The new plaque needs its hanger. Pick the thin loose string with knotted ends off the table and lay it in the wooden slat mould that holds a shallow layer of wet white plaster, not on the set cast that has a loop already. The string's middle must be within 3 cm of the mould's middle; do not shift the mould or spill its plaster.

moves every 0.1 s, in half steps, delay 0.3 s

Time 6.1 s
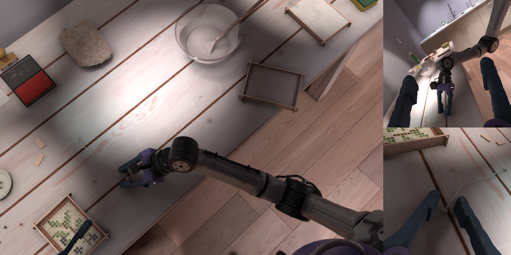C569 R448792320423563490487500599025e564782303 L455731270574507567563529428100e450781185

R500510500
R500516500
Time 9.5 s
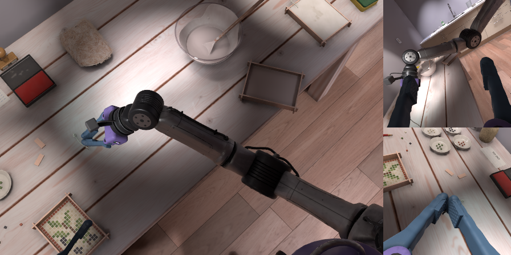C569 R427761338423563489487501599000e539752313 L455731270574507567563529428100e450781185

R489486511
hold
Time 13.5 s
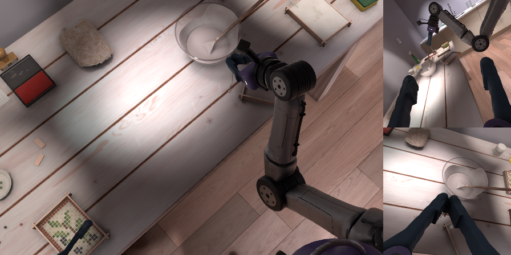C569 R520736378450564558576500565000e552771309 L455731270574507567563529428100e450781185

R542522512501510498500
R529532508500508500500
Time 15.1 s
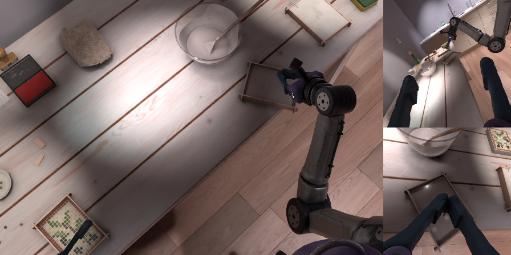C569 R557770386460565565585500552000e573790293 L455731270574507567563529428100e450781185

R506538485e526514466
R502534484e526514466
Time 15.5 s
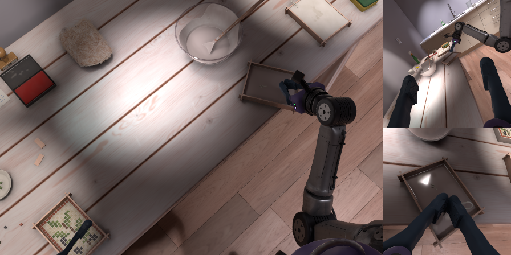C569 R560780383460565565585500552000e577794285 L455731270574507567563529428100e450781185

R499504496e502502494
hold
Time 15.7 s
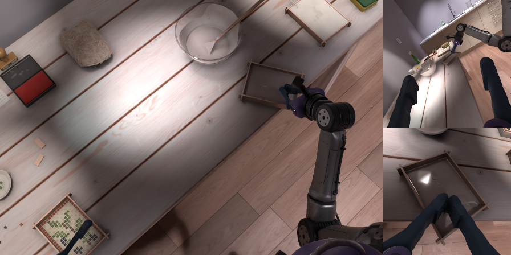C569 R560784381460565565585500552000e580796281 L455731270574507567563529428100e450781185

hold
R482500505
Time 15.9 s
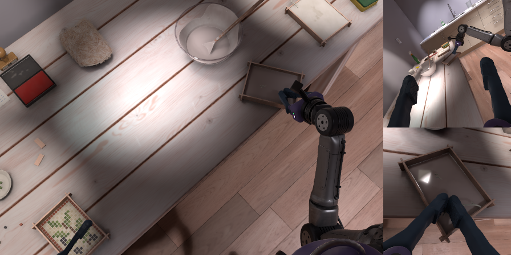C569 R560786380460565565585500552000e581796279 L455731270574507567563529428100e450781185

R466500511e497498510
R459500513e497496512
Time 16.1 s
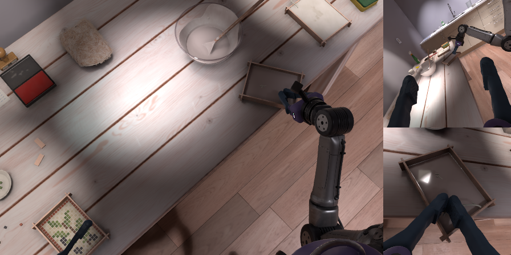C569 R560786380460565565585500552000e581797279 L455731270574507567563529428100e450781185

R457502513e487494509
R453502512e492496512
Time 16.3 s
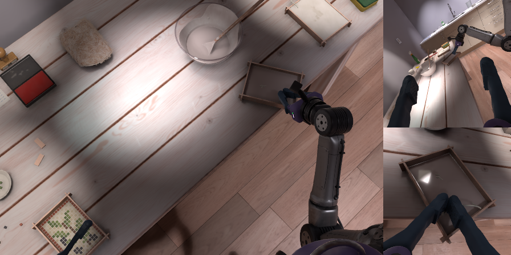C569 R559786380460565565585500552000e580796279 L455731270574507567563529428100e450781185

R454502514e492496514
R456502515e482494514
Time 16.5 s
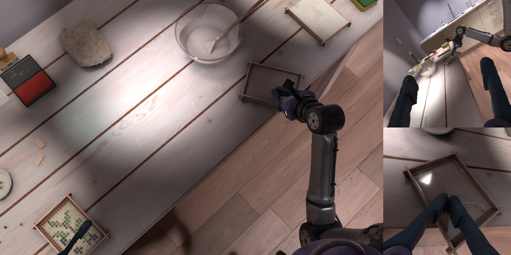C569 R555786381461565565585500552000e580796280 L455731270574507567563529428100e450781185

R456500515e480492513
R461500514e494494515
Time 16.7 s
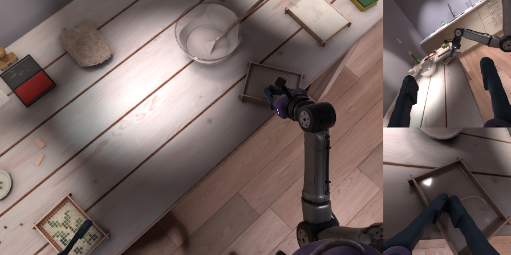C569 R550786383460565565585500552000e579795281 L455731270574507567563529428100e450781185

R468502512e498496514
R484502506e498498506
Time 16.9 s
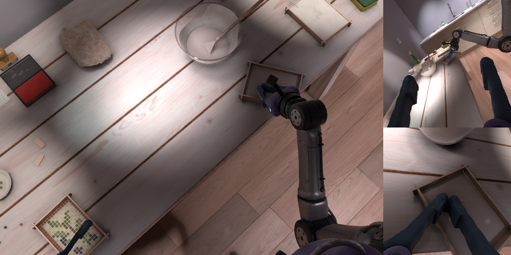C569 R544787385460565565585500552000e577795283 L455731270574507567563529428100e450781185

hold
hold
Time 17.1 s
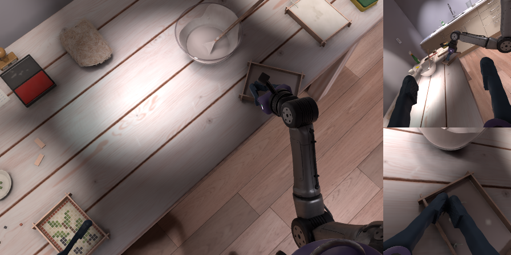C569 R539787386460565565585500552000e576794285 L455731270574507567563529428100e450781185

R500500500
R499502502
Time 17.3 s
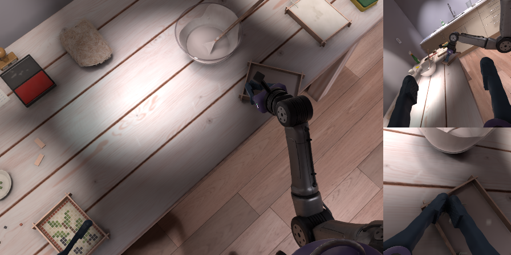C569 R537787387461565565585500552000e576794286 L455731270574507567563529428100e450781185

R505506504e495500496
R511510505500500500516e491500495
R507506504e495500496
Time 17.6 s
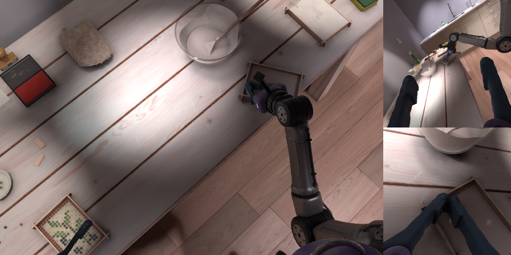C569 R537787387460565565585500552000e576794285 L455731270574507567563529428100e450781185

R504502501
hold
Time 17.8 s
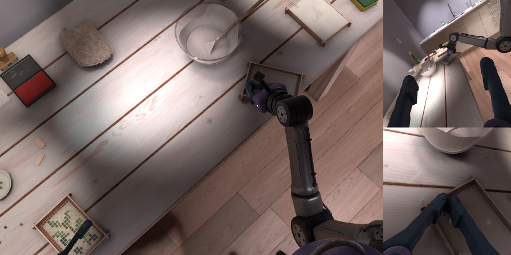C569 R538787387460565565585500552000e575794285 L455731270574507567563529428100e450781185

R500498500
R498484499
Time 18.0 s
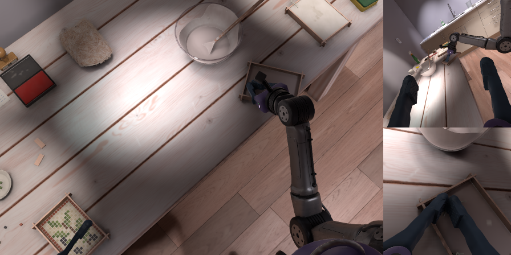C569 R538788388460565565585500552000e574794285 L455731270574507567563529428100e449781185

R501466498500500500505
R504454495
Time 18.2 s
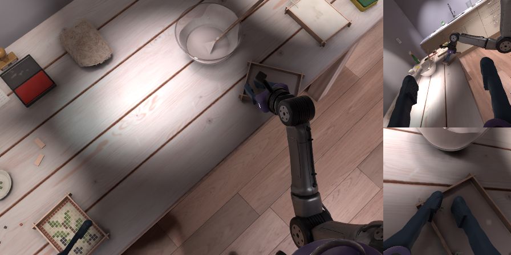C569 R539788388460565565585500552016e575794285 L455731270574507567563529428100e450781185

R505444489500500500536
R512438479e494492521
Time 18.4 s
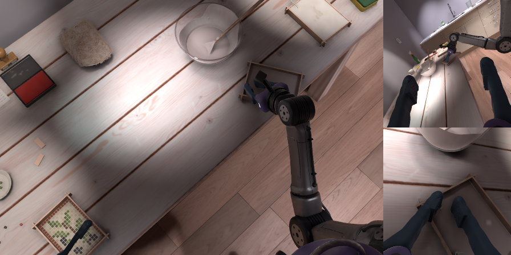C569 R539787388460565565585500552016e574793285 L455731270574507567563529428100e450781185

R519434470500500500540e480488513
R519438468500500500529e453480504
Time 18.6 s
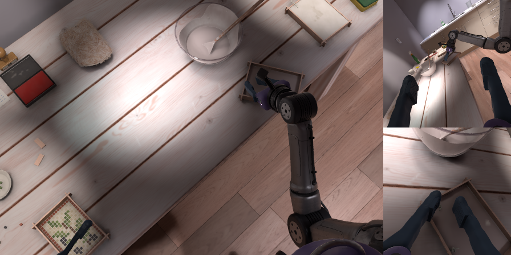C569 R539782387460565565585500552021e573792287 L455731270574507567563529428100e450781185

R517446467498500499529e455480504
R513460475e475486509
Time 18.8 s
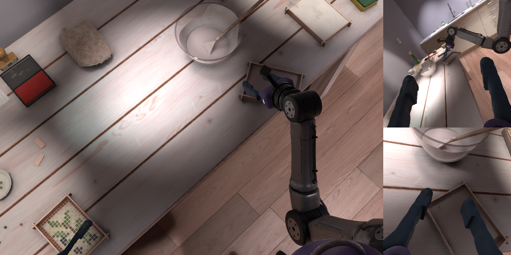C569 R540777386460565565585500552048e572792289 L455731270574507567563529428100e450781185

R511472484e478488506
R505486491e483492501
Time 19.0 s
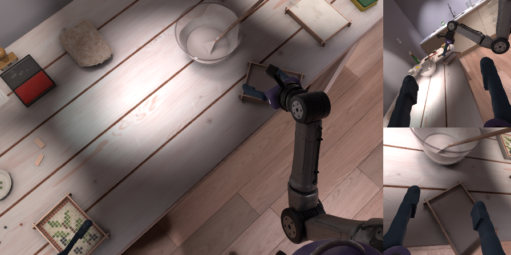C569 R543767381460565565585500552086e567789290 L455731270574507567563529428100e450781185

hold
hold
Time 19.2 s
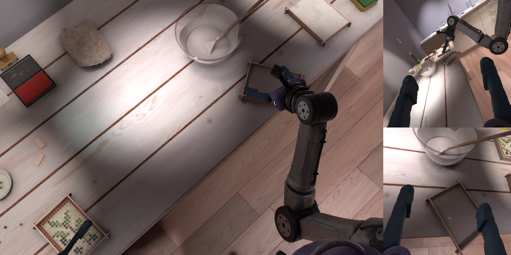C569 R544763379460565565585500552100e564788291 L455731270574507567563529428100e450781185

hold
hold
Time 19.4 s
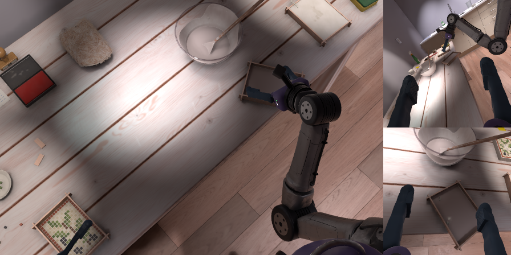C569 R545761377460565565585500552100e562787291 L455731270574507567563529428100e450781185

hold
hold
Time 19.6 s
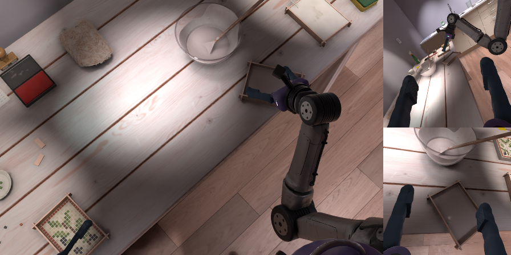C569 R545761377460565565585500552100e562787291 L455731270574507567563529428100e450781185

hold
hold
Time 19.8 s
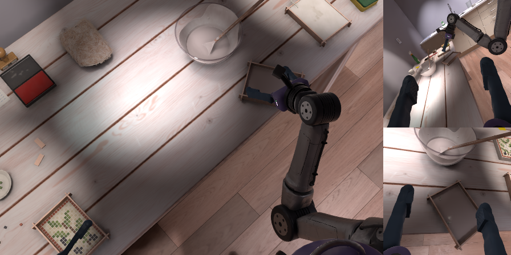C569 R545761377460565565585500552100e562787291 L455731270574507567563529428100e450781185

hold
hold
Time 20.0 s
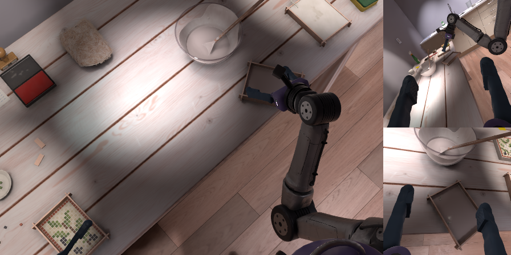C569 R545761377460565565585500552100e562787291 L455731270574507567563529428100e450781185

hold
hold
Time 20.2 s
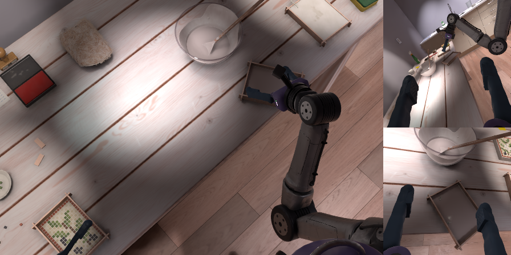C569 R545761377460565565585500552100e562787291 L455731270574507567563529428100e450781185

done
